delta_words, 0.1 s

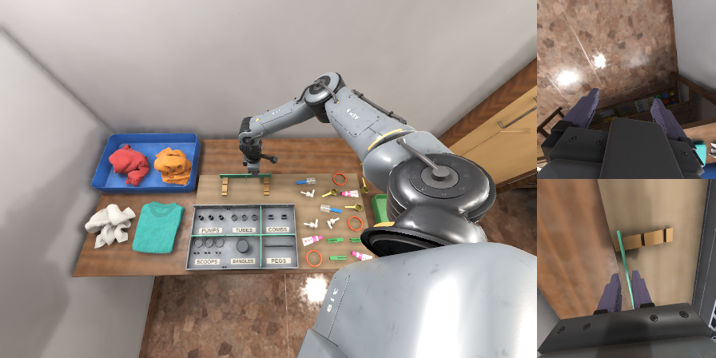R -62 853 445, 0 100 0, 1 0 -100, 22. L -316 751 -343, 0 100 0, -87 0 49, 94. Base. Camera 930, 0 90 43, 100 0 0

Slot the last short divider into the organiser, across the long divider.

R down 17 near 1 tipaway 0 L right 0 B500500500
